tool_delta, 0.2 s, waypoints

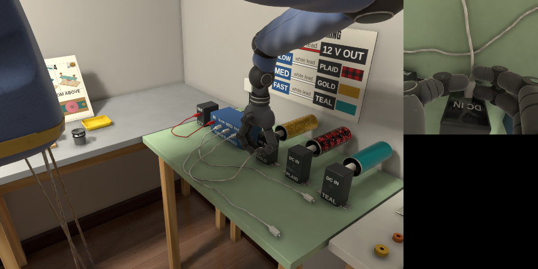R 172 537 928, 0 100 1, -67 -1 75, 4, tips 0 -14 158, 15 11 160, -15 14 160. Base. Camera 586, -1 45 89, 100 2 0

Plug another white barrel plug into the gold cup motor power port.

R501500498500500500517t500490502i500511500m500509500 B500500500
